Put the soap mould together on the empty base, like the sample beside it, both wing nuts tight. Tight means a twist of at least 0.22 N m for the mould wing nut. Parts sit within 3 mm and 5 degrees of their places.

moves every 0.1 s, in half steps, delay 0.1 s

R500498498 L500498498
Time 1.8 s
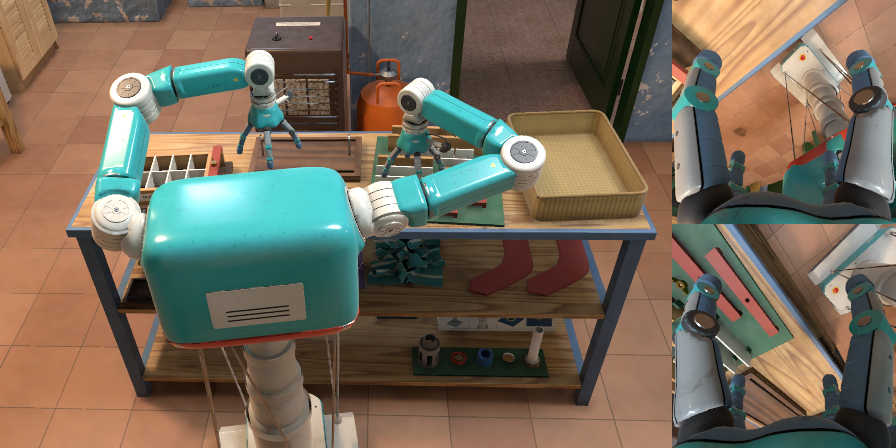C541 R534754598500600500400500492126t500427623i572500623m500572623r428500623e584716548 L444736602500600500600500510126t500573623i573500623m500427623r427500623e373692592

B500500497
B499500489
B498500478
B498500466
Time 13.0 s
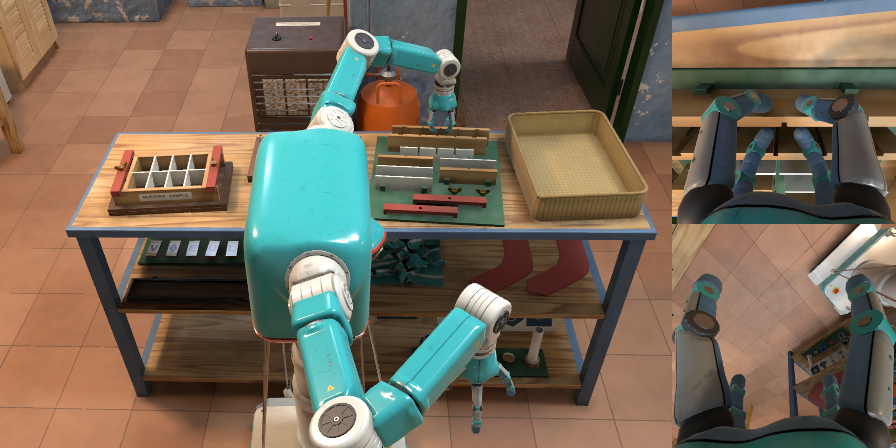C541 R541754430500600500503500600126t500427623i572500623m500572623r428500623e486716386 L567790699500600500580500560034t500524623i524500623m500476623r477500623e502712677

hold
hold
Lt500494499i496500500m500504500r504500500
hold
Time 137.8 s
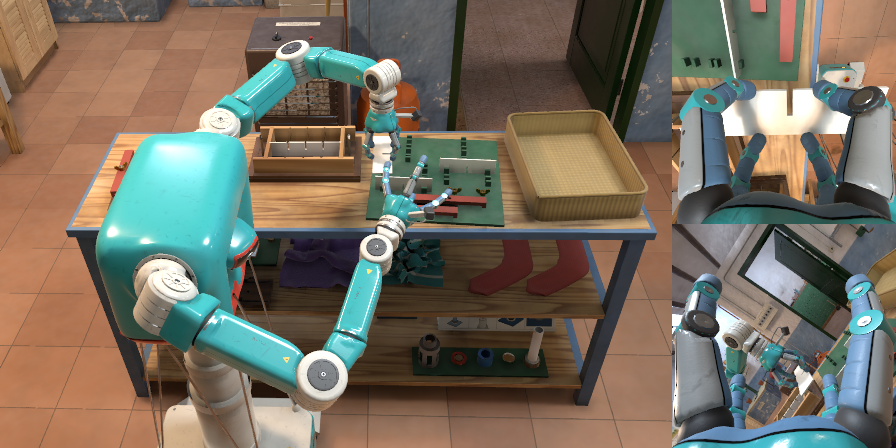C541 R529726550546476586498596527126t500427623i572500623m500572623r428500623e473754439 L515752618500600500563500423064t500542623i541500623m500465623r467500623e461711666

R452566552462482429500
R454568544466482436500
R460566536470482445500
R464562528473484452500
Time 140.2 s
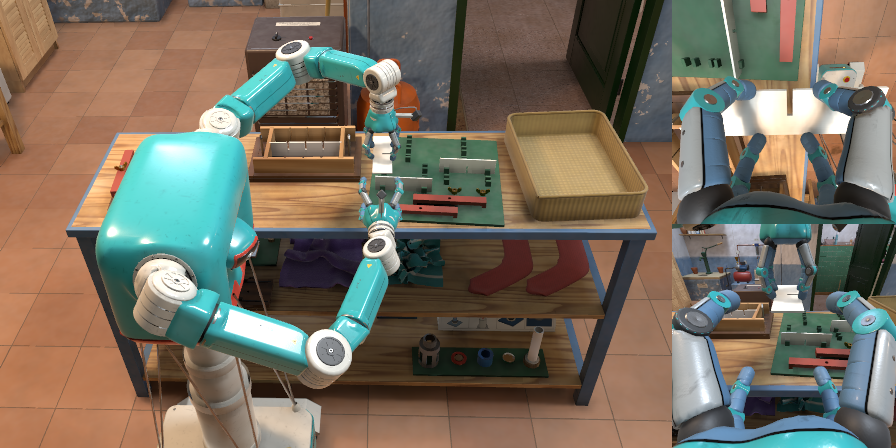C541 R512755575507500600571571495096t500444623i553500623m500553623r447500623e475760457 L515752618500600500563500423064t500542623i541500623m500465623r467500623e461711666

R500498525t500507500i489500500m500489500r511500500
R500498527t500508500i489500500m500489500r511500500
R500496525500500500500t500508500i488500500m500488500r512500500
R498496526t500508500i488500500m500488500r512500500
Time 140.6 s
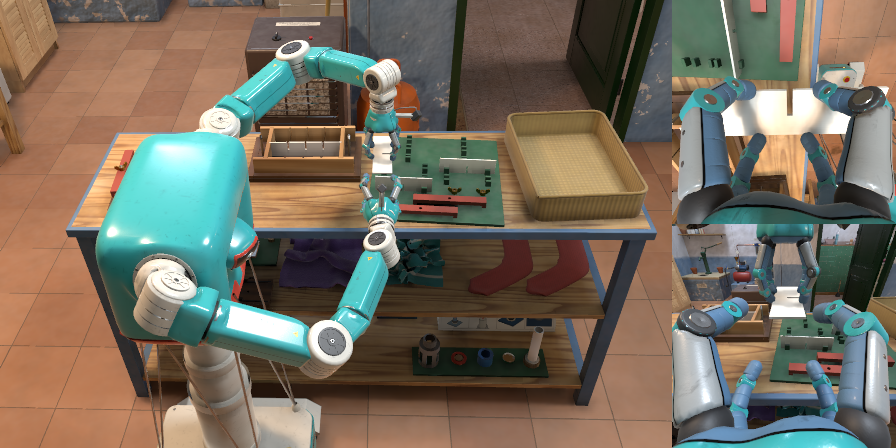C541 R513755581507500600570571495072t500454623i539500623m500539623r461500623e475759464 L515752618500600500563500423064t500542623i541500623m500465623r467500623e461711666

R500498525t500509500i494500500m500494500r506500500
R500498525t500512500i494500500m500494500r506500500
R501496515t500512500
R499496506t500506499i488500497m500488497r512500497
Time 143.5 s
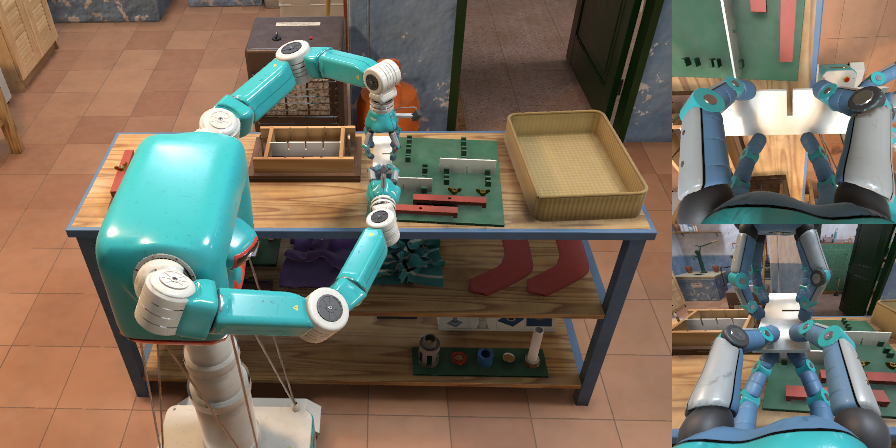C541 R515757599508501600571571493014t500486623i515500623m500513623r485500623e474758483 L515752618500600500563500423064t500542623i541500623m500465623r467500623e461711666

Rt500504500i495500500m500494500r505500500
Rt500499500i495500500m500494500r505500500
Ri500500499m500499499r505500500
Rt500506497i492500496m500491495r507500496
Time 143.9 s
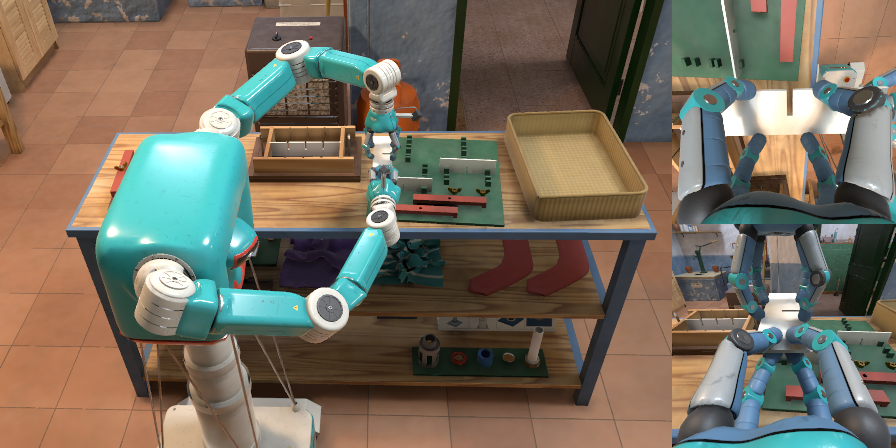C541 R515757599508501600571571493008t500488624i511500624m500509625r490500624e474758483 L515752618500600501563500423064t500542623i541500623m500465623r467500623e461711666

Rt500516492i478500486m500478485r520500486
Rt500524485i467500474m500467473r530500474
Rt500524482i465500469m500465468r532500470
Rt500523483i466500471m500466469r532500472
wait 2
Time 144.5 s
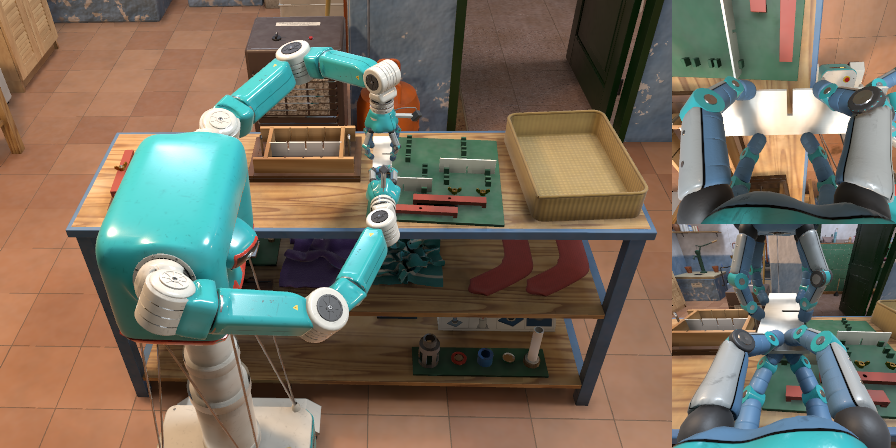C541 R515757599509501600571571493002t500491622i509500623m500507623r493500622e474758483 L515752618500600500563500422064t500542623i541500623m500465623r466500623e461711666

Lt500491499i479500496m500518495r517500495
Lt500498500i491500499m500505499r504500499
Lt500506500i505500500m500490500r488500500
Lt500509500i510500500m500484500r483500500
Lt500510501i511500500m500483500r480500500
Ri466501470r531501473 Lt500505501i508500500m500490500r489500500
Lt500501500i503500500r496500500
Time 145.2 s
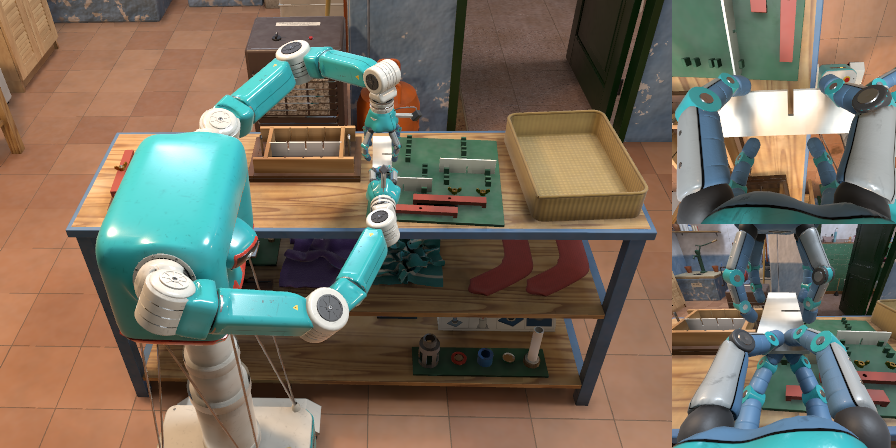C541 R515757599508501600571571493002t500491622i509500623m500507623r493500622e474758483 L515752618500600500563500423084t500550623i548500624m500452623r453500623e461711666

hold
L498492500m500501500
L498480500
L498468500
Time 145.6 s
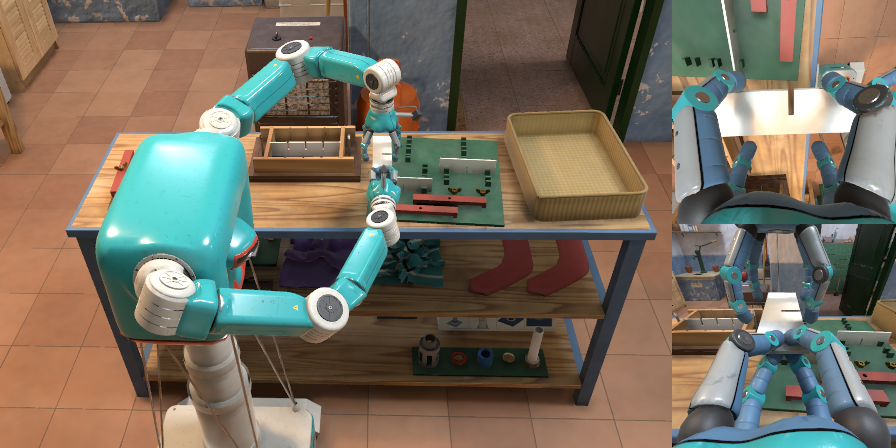C541 R515757599508501600571571493002t500491622i509500623m500507623r493500622e474758483 L515751618500600500563500423088t500551623i551500624m500449623r449500623e461711666

Ri466501470r531501472 L498460500
Ri466501470r531501473 L498450500
Ri466501470r531501473 L498436500e502472490
Ri466501470r531502473 L498436500e500466490
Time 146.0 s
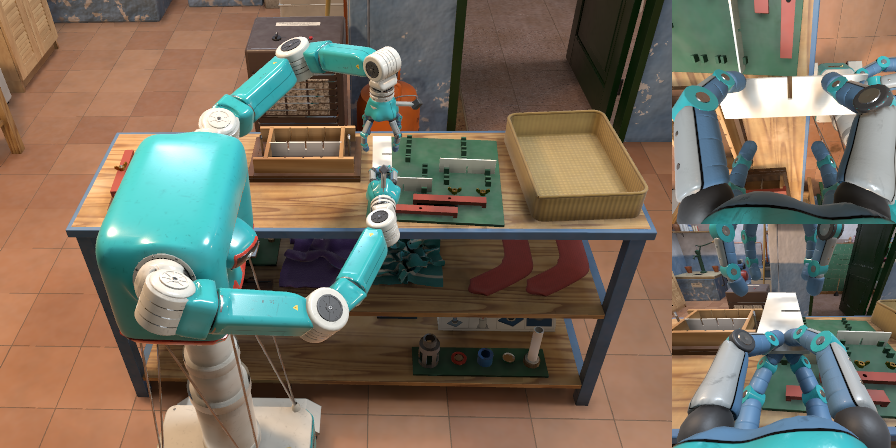C541 R515757599508501600571571493002t500491622i509500623m500507623r493500622e474758483 L515741618500600500563500422088t500551623i551500624m500449623r449500623e461707664

Ri466502470r531502473 L498450501e500472492
Ri466502470r531502473 L498470501e499484496
Ri466502470r531502473 Le499490498
Ri466502470r531502473 L498496500
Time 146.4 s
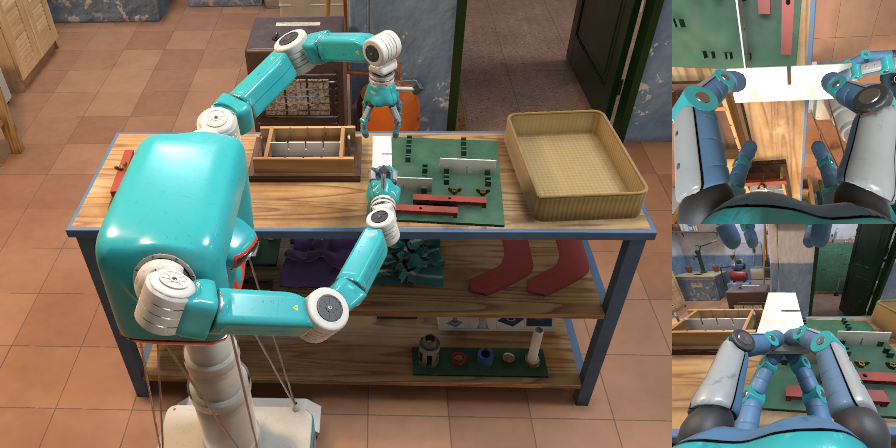C541 R515757599508501600571571493002t500491622i509500623m500507623r493500622e474758483 L515734618500600500563500422088t500551623i551500624m500449623r449500623e461703663

Ri466502470m499466469r531502473
Ri466502470m499466469r531502473
R498496501502500511500i466502470m499466469r531502473 Lt500492500i493500500m500508500r508500500
R498498501503500532500i466502470m499466469r531502473 Lt500489500i489500500m500512500r512500500
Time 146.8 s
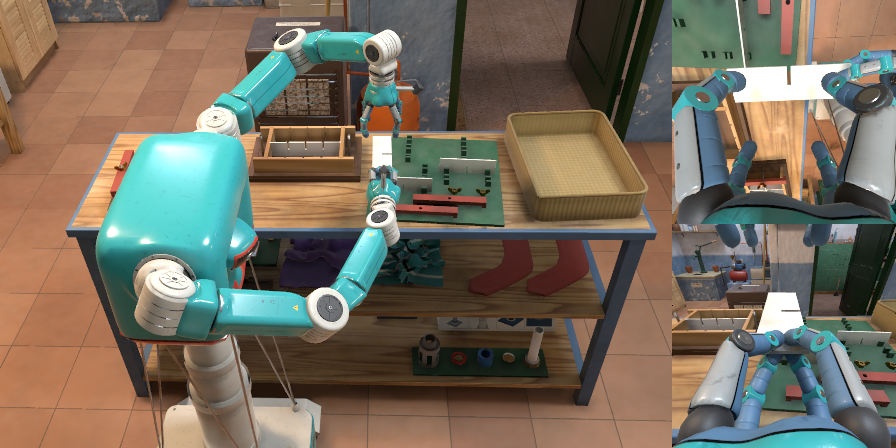C541 R515757599508501600570571493002t500491622i509500623m500507623r493500622e474758483 L515734618500600500563500423088t500551623i551500624m500450623r449500623e461702663

R498498500503500548500i466502470m499466469r531502473 Lt500490500i489500500m500512500r512500500
R498498500504500552500i466502470m499466469r531502474 Lt500490500i489500500m500512500r512500500
R496496501504500550500i466502470m499466469r531503474 Lt500489500i488500500m500512500r512500500
R496496501504500550500i466502470m499466469r531503474 Lt500488500i487500500m500512500r512500500
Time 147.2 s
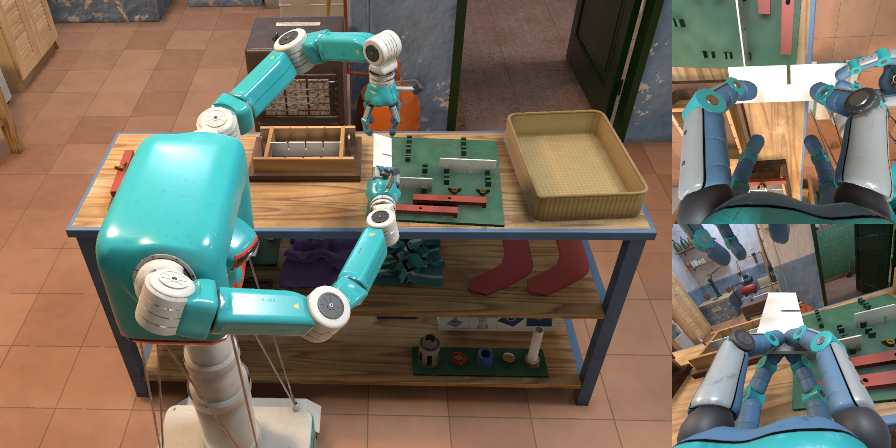C541 R515757599509501600541591496002t500491622i509500623m500507623r493500622e474757483 L515734618500600500563500423061t500537623i539500624m500463623r462500623e461702663

R498496500504500552500i466503470m499466469r530503474 Lt500488500i487500500m500512500r513500500
R498498500504498552500i466503470m499466469r530503474 Lt500497499i496500499m500504499r504500499
R498498500504498550500i466503470m499466469r530503474 Lt500493497i489500496m500511496r511500496
R498498500502500550500i466503470m499466469r530503474 Lt500498500i496500499m500503499r503500499
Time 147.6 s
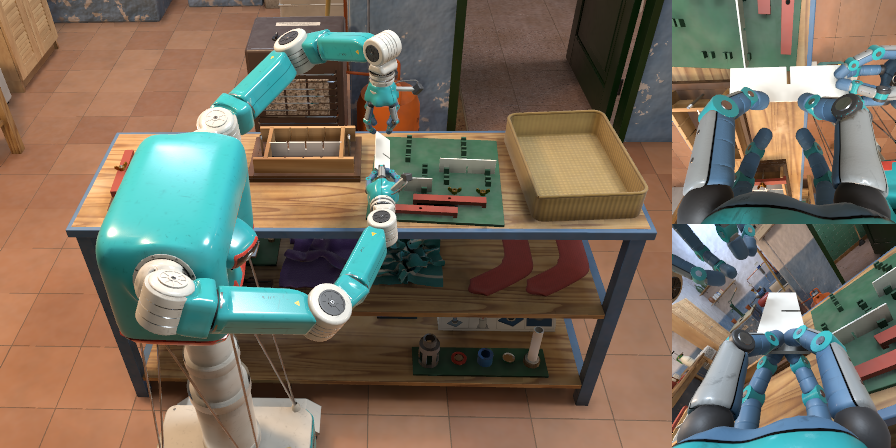C541 R515757599508501600504600499002t500491622i509500623m500507623r493500622e475755482 L515734618500600500563500423039t500526623i527500623m500474623r474500623e461702663

R498496500502500552500i466503470m499466469r530503474e509482496 Lt500493498i490500497m500509497r509500497
R498496501504500552500i466503470m499466469r530503474 Lt500491497i487500495m500513495r513500495
R498498501504500550500i466503470m499466469r530503474 Lt500501501i501500501m500499501r499500501
R498498500504500550500i466503470m499466469r530503474 Lt500498500i497500500m500503500r503500500
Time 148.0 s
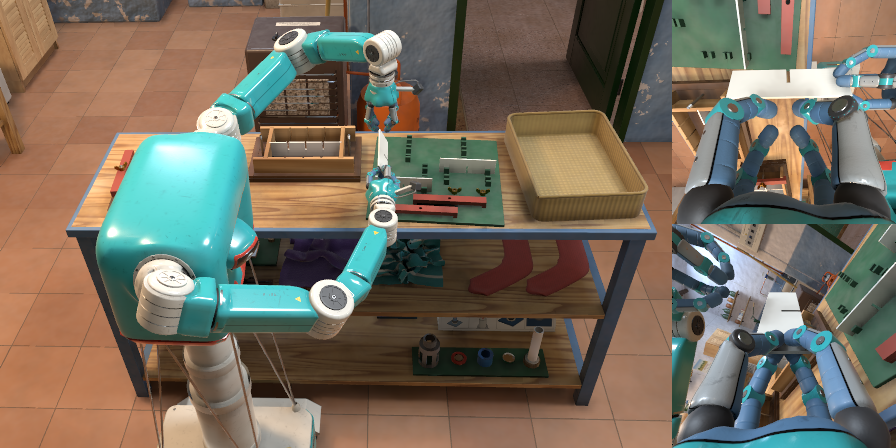C541 R515757599509501600465594502002t500491622i509500623m500507623r493500622e477752482 L515734618500600500563500423019t500518620i515500619m500485619r485500619e461702663

R498498500504500550500i466503470m499466469r530503474 Lt500505503i508500504m500492504r492500504
R496496501504500550500i466503470m499466469r530503474
R498496500503500540500i466503470m499466469r530503474 Li505500502m500494502
Ri466503469m499466468r530503474
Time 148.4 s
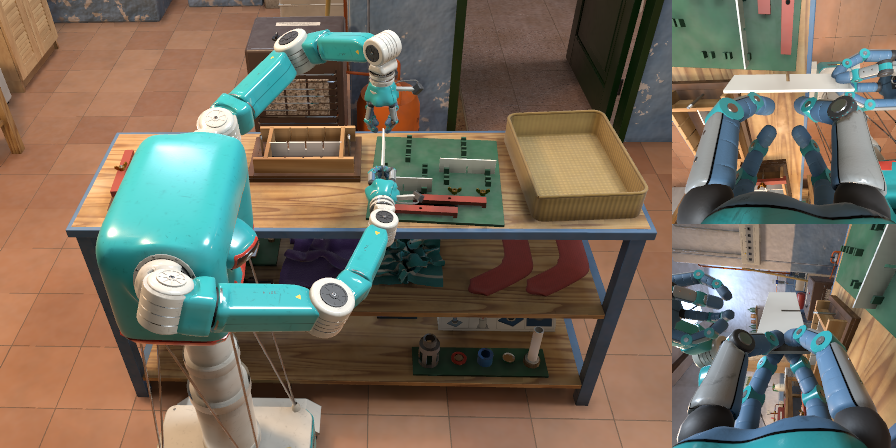C541 R515757599509500600433574506002t500491622i509500623m500507623r493500622e477751481 L515734618500600500563500423029t500522623i521500623m500479622r479500622e461702663

R498498500499500504500i466503469m499466468r530503474
Ri466503469m499466468r530503474
Ri466503469m499466468r530503474
Ri466503469m499466468r530504474 L501504506
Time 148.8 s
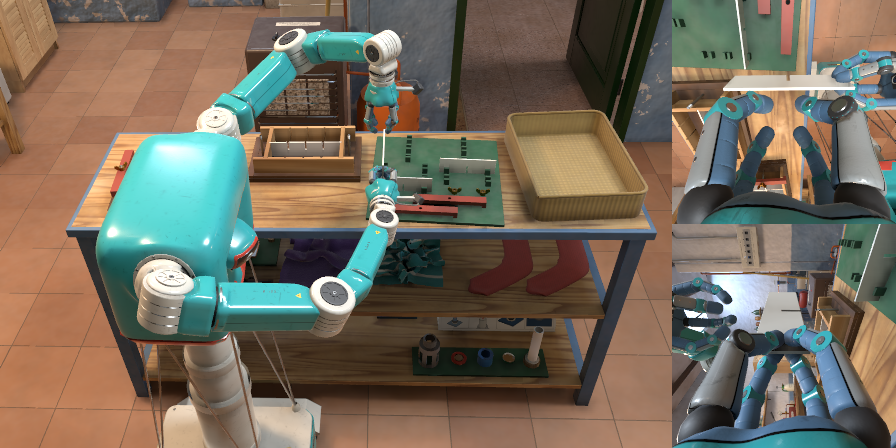C541 R515757599509501600430571506002t500491622i509500623m500507623r493500622e478750481 L515734618500600500563500423032t500523623i522500623m500477623r478500623e461702663

Ri466503469m499466468r530504474 L503516515
Ri466503469m499466468r530504474 L506528526
Ri466503469m499466468r530504474 L508536533500500502500
Ri466503469m499466468r530504474 L507538529501498502500
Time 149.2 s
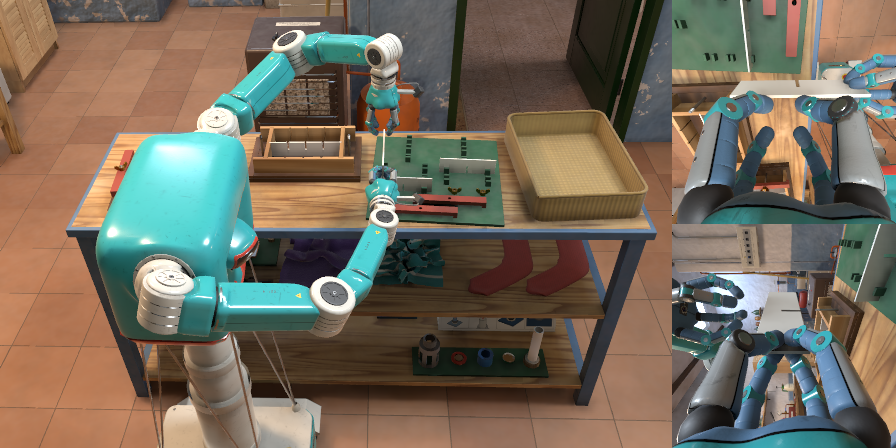C541 R515757599509501600430571506002t500491622i509500623m500507623r493500622e478750481 L516740623500600500563500423032t500523623i522500623m500477623r478500623e460705665

Ri466503469m499466468r530504474 L504532519
Ri466503469m499466468r530504474 L500526510
Ri466504469m499466468r530504474 L499522504
Ri466504469m499466468r530504474 L498518500
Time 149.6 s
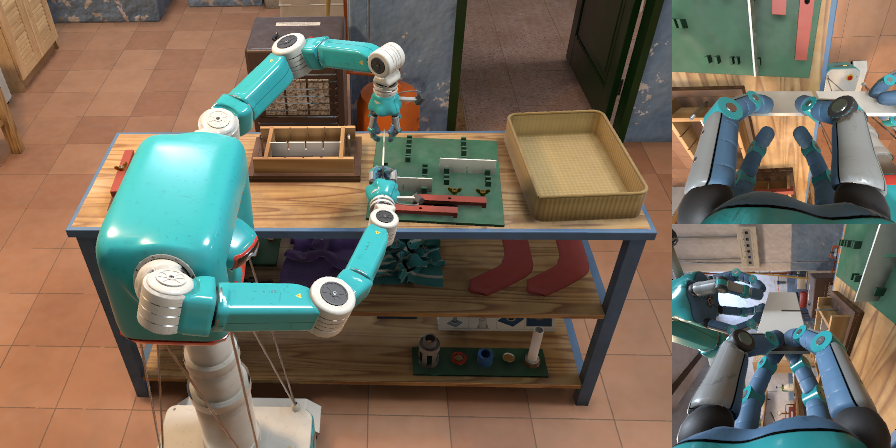C541 R515757599509501600430571506002t500491622i509500623m500507623r493500622e478750481 L517746626499600501564501423032t500523623i522500623m500477623r478500623e459707666

Ri466504469m499466468r530504474 L498516500
Ri466504469m499466468r530504474 L498510500
Ri466504469m499466468r530504474 L498502500
Ri466504469m499466468r530504474
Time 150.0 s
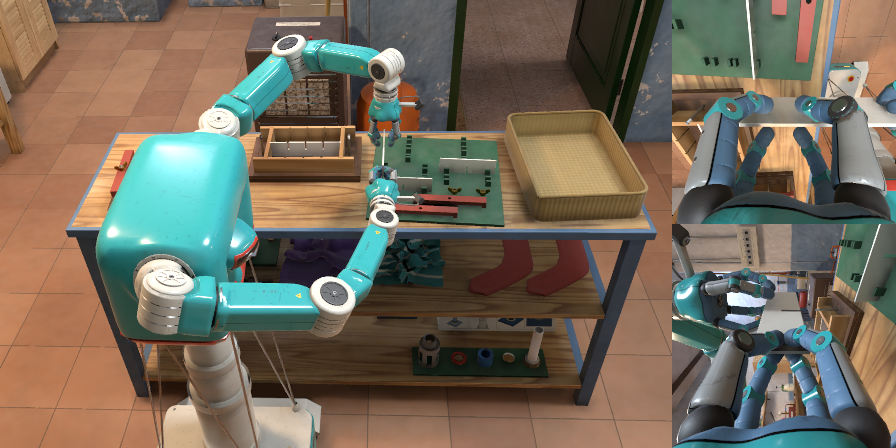C541 R515757599509501600430571506002t500491622i509500623m500507623r493500622e478750481 L517749626499600501564501423032t500523623i522500623m500477623r478500623e458708666

Ri466504469m499466468r530504474
Ri466504469m499466468r530504474
Ri466504469m499466468r530504475 Lt500495500i495500500m500504500r504500500
Ri466504469m499466468r530504475
Ri466504469m499466468r530504475 Lt500495500i495500500m500504500r505500500
Ri466504469m499466468r530504475 Lt500495500i495500500m500505500r505500500
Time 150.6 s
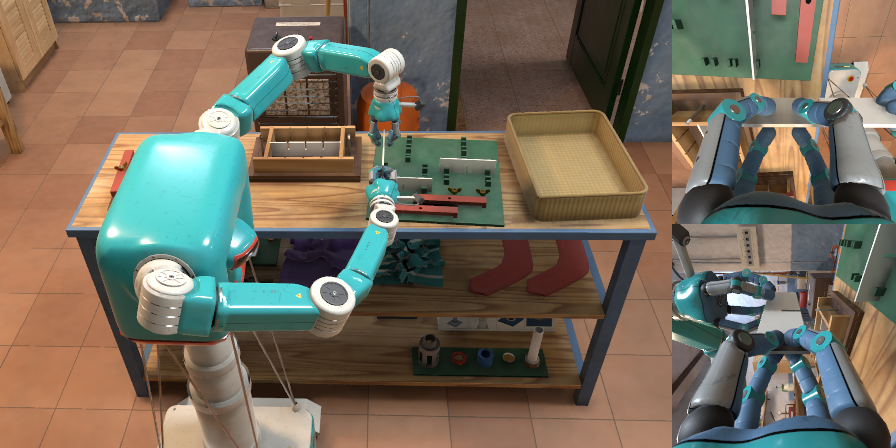C541 R515757599509501600430571506002t500491622i509500623m500507623r493500622e478750481 L517749626499600501564501423025t500519623i519500623m500480623r480500623e458708666

Rt499522484i466504469m499466468r530504475 Lt500495500i495500500r505500500
Ri466504469m499466468r530504475 Lt500495500i495500500m500505500r505500500
Ri466504469m499466468r530505475 Lt500495500i495500500m500505500r505500500
Ri466504469m499466468r530505475 Lt500495500i495500500m500505500r505500500
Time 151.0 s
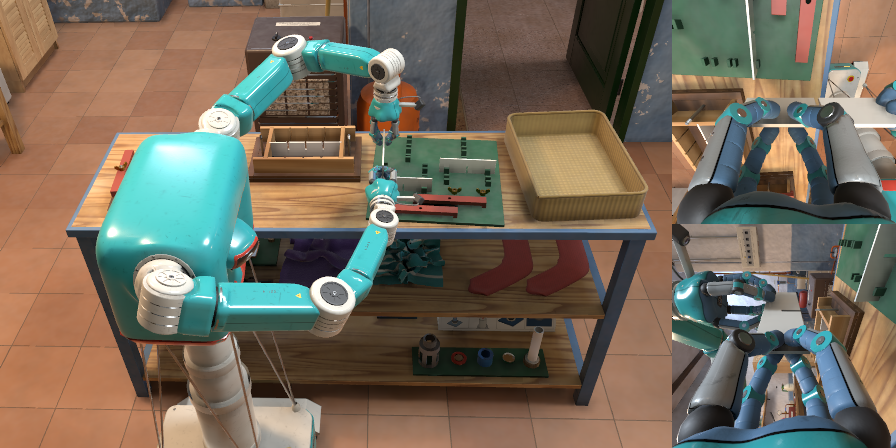C541 R515757599509501600430571506002t500491622i509500623m500507623r493500622e478750481 L517749626499600501564501423013t500512623i513500623m500485623r486500623e458708666

Ri466504469m499466468r530505475 Lt500495500i494500500m500505500r505500500
Ri466504469m499466468r530505475 Lt500494500i494500500m500505500r506500500
Ri466504469m499466468r530505475 Lt500500499i494500499m500501499r501500499
Ri466504469m499466468r530505475 Lt500490494i486500491m500514492r515500491
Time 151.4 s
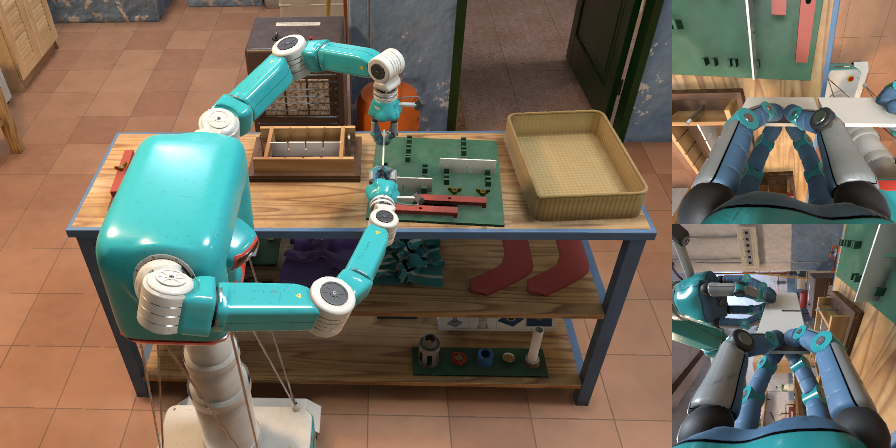C541 R515757599509501600430571506002t500491622i509500623m500507623r493500622e478750481 L517749626499600501564501423008t500509625i509500625m500488624r489500625e458708666

Ri466504469m499466468r530505475 Lt500481486i473500479m500527480r528500479
Ri466504469m499466468r530505475 Lt500474480i466500468m500534470r535500469
Ri466504469m499466468r530505475 Lt500476481i468500470m500532472r533500471
Ri466504469m499466468r529505476 Lt500477482m500532473
Rt499521484i466505469m499466468r528505477
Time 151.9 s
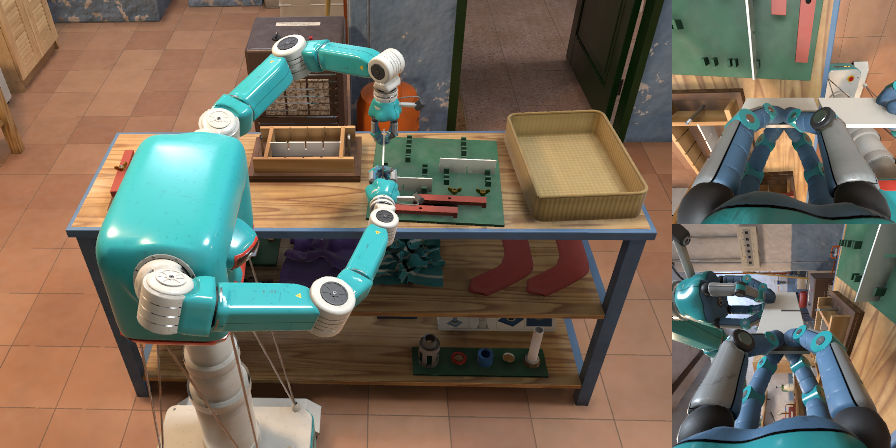C541 R515757599509501600430571506002t500491622i509500623m500507623r493500622e478750481 L517749626499600501564502423003t500507622i507500623m500491622r491500622e458708666

Rt499521484i466505469m499466468r529505477
Rt499521484i466505469m499466468r529505476
Rt500511493i480502487m499480486r516502490
Rt500500501i499500500m500499500r501500500
Rt500499500i501500500m500501500r499500500
Rt500498500i503500500m500503500r498500500
Rt500497499i503500499m500503499r497500499
Rt500492499i508500499m500511499r491500499
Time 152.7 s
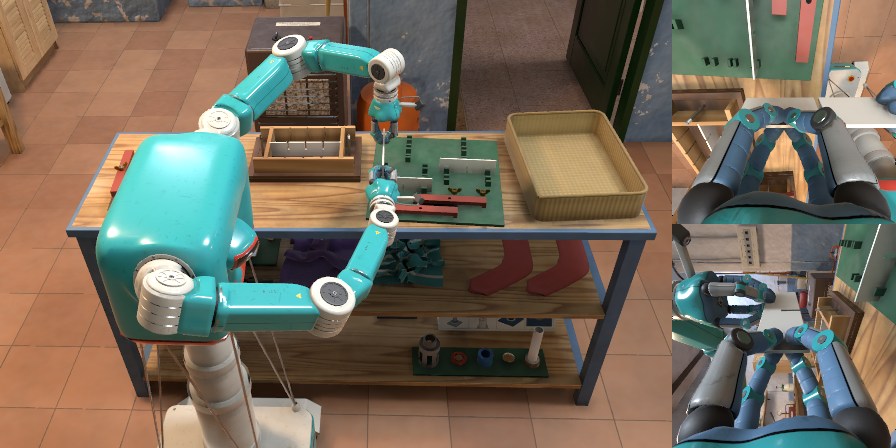C541 R515757599509501600430571506008t500489623i512500623m500510623r490500623e478750481 L517749626499600501564502423003t500507622i507500623m500491622r491500622e458708666

Rt500485500i514500500m500517499r484500500
Rt500488501m500513500r486500501
Rt500495501i507500501m500507501r492500501
hold
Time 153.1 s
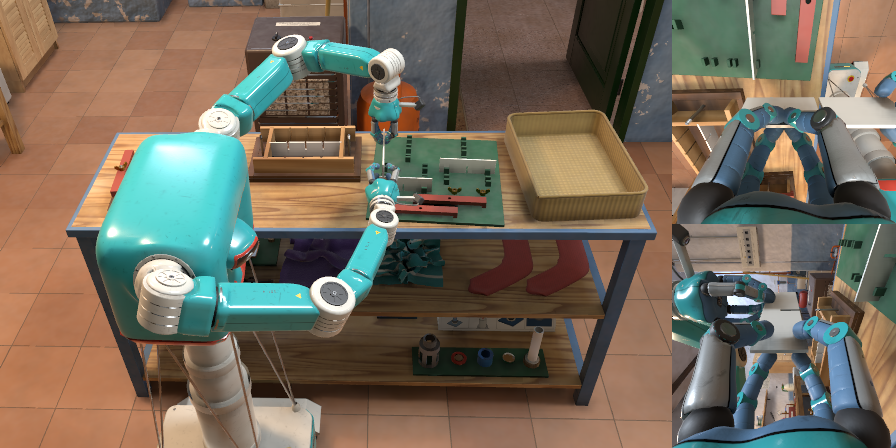C541 R515757599509501600430571506034t500475623i524500623m500523622r477500623e478750481 L517749626499600501564501423003t500507622i507500623m500491622r491500622e458708666

R498496491
R497496479i499500500
R495498460
R493498443
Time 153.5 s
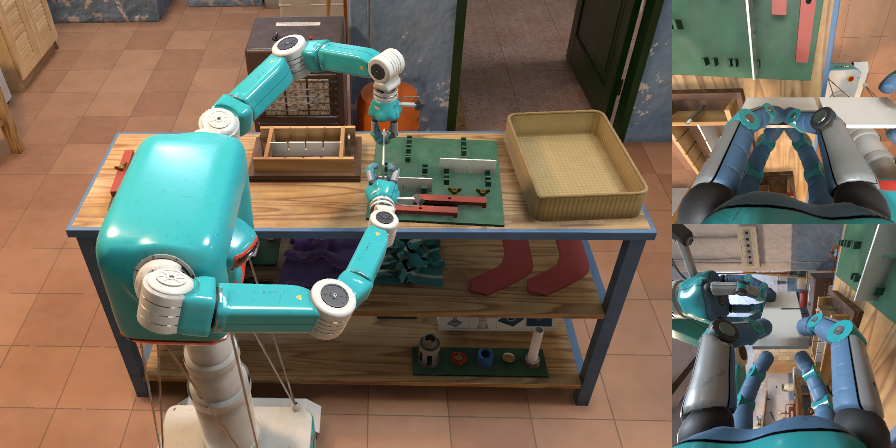C541 R515756597509501600430571506034t500476623i524500623m500524623r476500623e478750479 L517749626499600501564501423003t500507622i507500623m500491622r491500622e458708666

R491496426
R489496409
R489496401
R490496399
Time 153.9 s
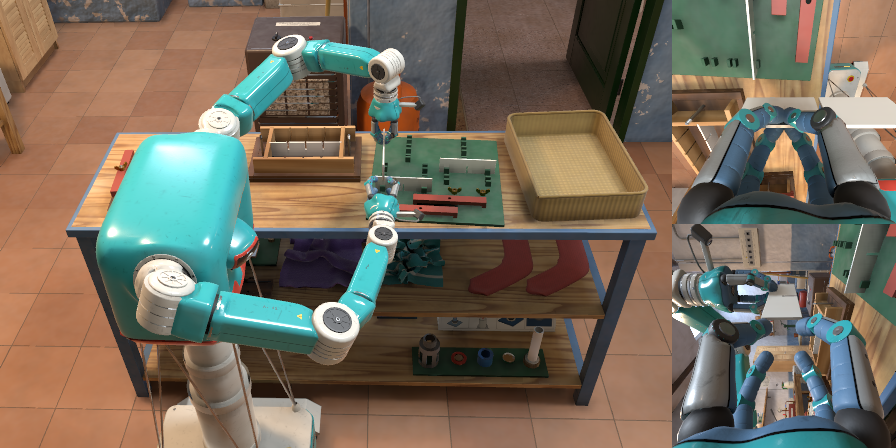C541 R514756578509501600430571506034t500476623i524500623m500524623r476500623e478751456 L517749626499600501564501423003t500507622i507500623m500491622r491500622e458708666

R490496421500498498500
R495498462
hold
Lt500478484i467500470m499532473
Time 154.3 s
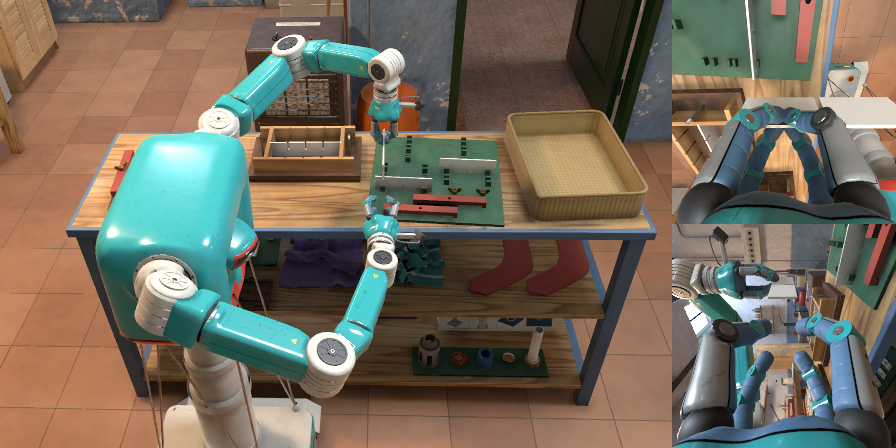C541 R512756565509501600430571506034t500476623i524500623m500524623r476500623e476751446 L517749626499600501564501423003t500507622i507500623m500491622r491500622e458708666

hold
hold
hold
R500496498501502502500
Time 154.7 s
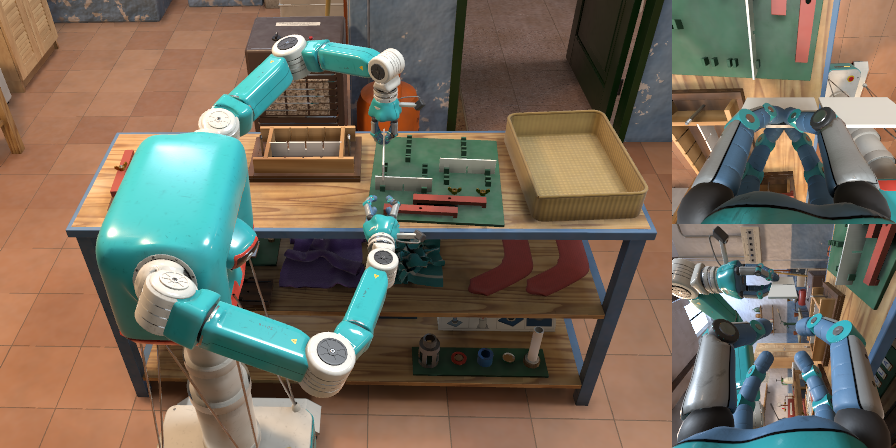C541 R512756565509501600430571506034t500476623i524500623m500524623r476500623e476751447 L517749626499600501564501423003t500507622i507500623m500491622r491500622e458708666

R509492488503506505500e498494489
R523488473504512509500
R537482460507518512500
R547482443508524516500
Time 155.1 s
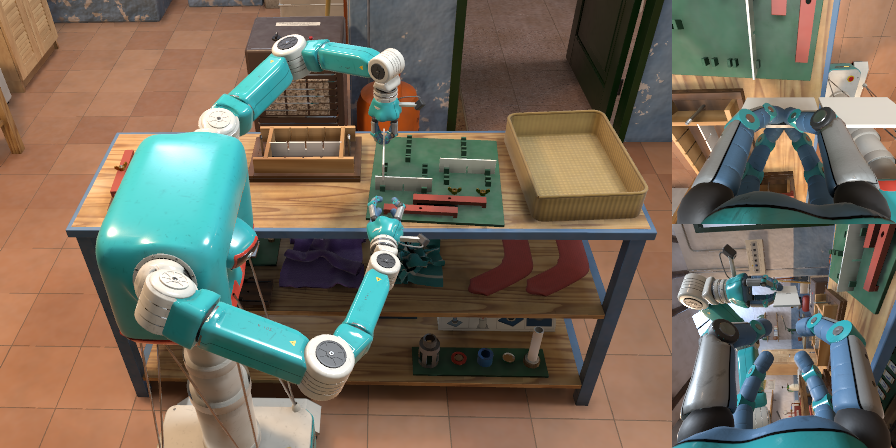C541 R516755561515499599427567512034t500476623i524500623m500524623r476500623e476750444 L517749626499600501564501423003t500507622i507500623m500491622r491500622e458708666

R555482427509530523500
R561486410510534527500
R563490394511538530500
R560496379508542533500
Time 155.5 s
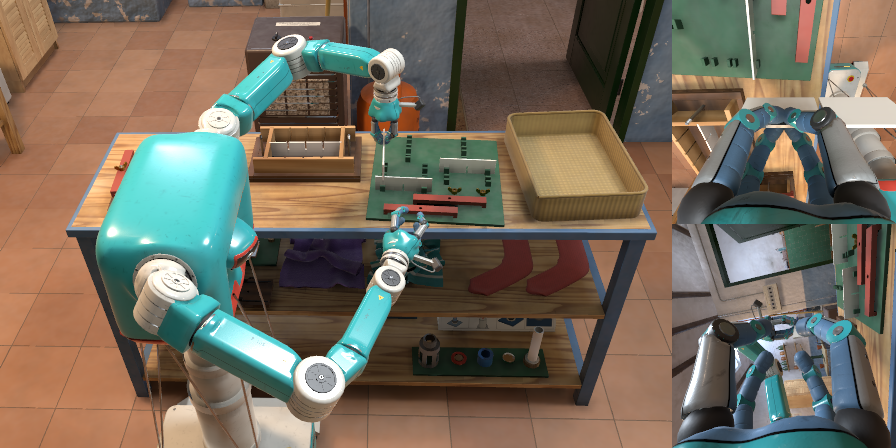C541 R530752543538496592422552534034t500476623i524500623m500524623r476500623e471752434 L517749626499600501564501423003t500507622i507500623m500491622r491500622e458708666

R552506364507542539500e453502425
R539514355504542542500e444502425
R525524348501540546500e435498420
R504530347499536547500e430490423
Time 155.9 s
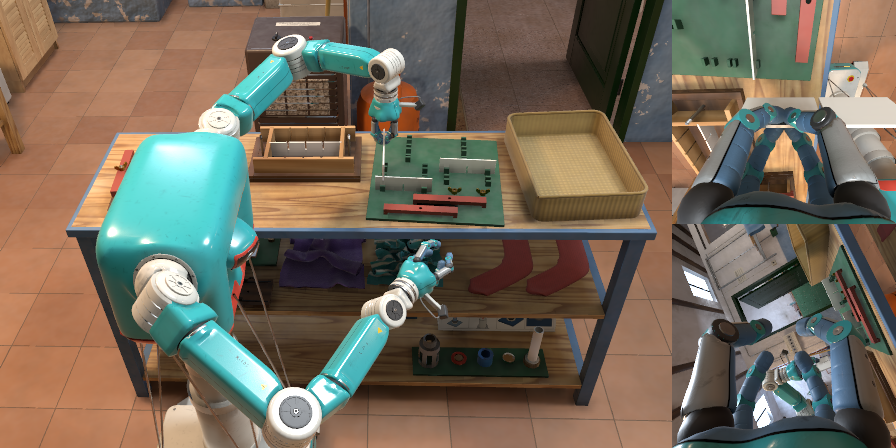C541 R541755513565508575426527561034t500476623i524500623m500524623r476500623e461752418 L517749626499600501564501423003t500507622i507500623m500491622r491500622e458708666

R482536356496532550500e425484426
R463534357494532556500e422474432
R450526358495536563500e423468438
R443516363496540565500e428462448 Li467500469m499532473
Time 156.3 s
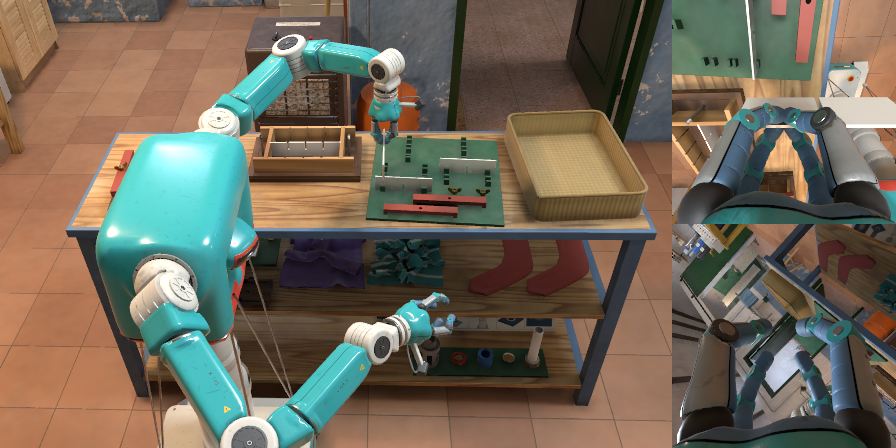C541 R534764476573542554441498581034t500476623i524500623m500524623r476500623e441747399 L517749626499600501564501423003t500507622i507500623m500491622r491500622e458708666

R432508374497540563500e434458457
R418500389497536561500e435456463
R403494406494532560500e443454472
R394488421490528557500e446454477
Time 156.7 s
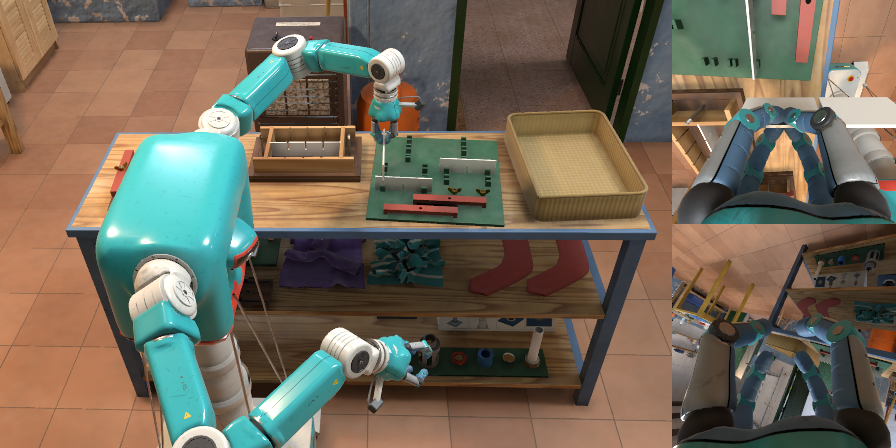C541 R515765451558574534471479594034t500476623i524500623m500524623r476500623e426737391 L517749626499600501564501423003t500507622i507500623m500491622r491500622e458708666

R389484432487526554500e451450482
R391480442486522550500e458452488
R394474452485518546500e463454491
R398472461484514541500e468454496
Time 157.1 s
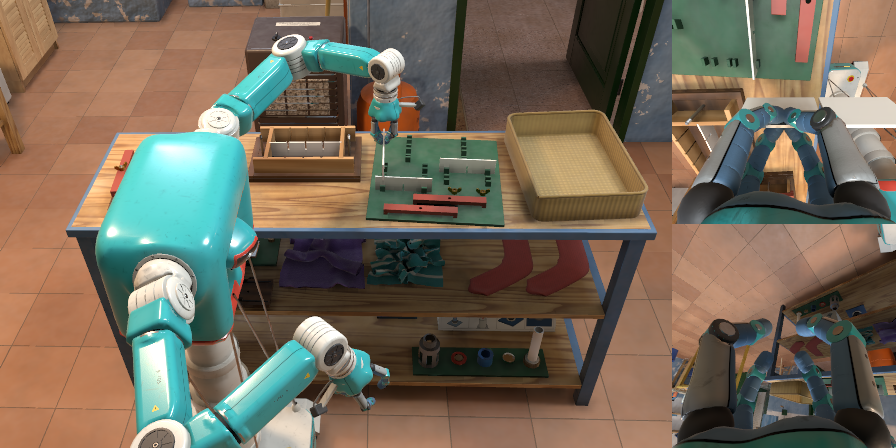C541 R491762438530594518495482598034t500476623i524500623m500524623r476500623e416726388 L517749626499600501564502423003t500507622i507500623m500491622r491500622e458708666

R407472467483512537500e472462497
R420474474482510531500e478468499
R435474480486508525500e487470503
R446476485488506522500e487476501
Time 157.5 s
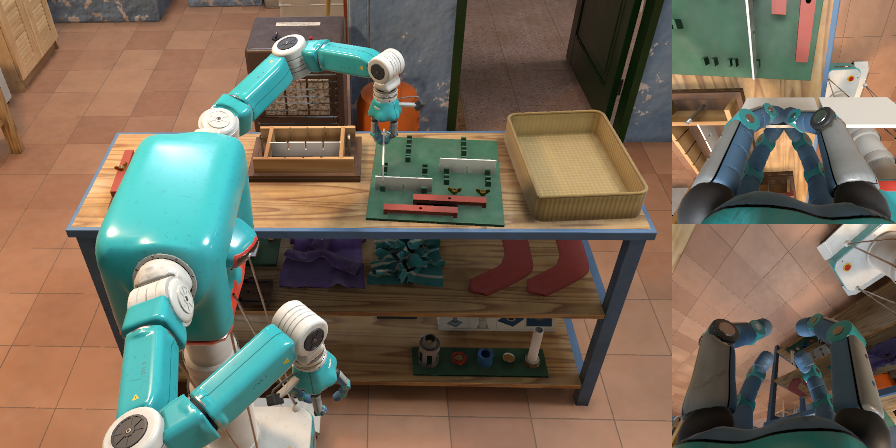C541 R474757432510599506504493600034t500476623i524500623m500524623r476500623e411720387 L517749626499600501564501423003t500507622i507500623m500491622r491500622e458708666

R460482488490504516500e493482502
R475488492494502509500e496492501
R488494497497502503500e496498499 Li467500468m499532473
Lm499532473
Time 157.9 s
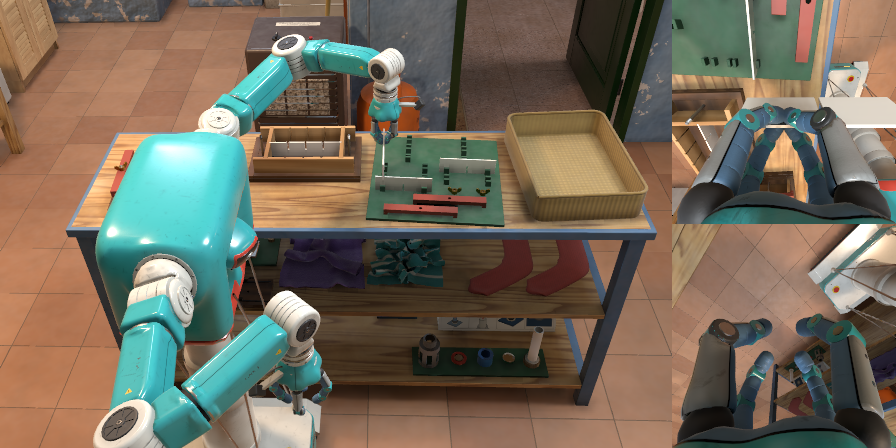C541 R466754430500600501507499600034t500476623i524500623m500524623r476500623e409716388 L517749626499600501564501423003t500507622i507500623m500491622r491500622e458708666

Lm499532473
Lm499532473
Lm499532473
Lm499532473
Lm499532473
R500498500 Lt499479484m499532473
Lt499479484m499532473
Lt499479484m499532473
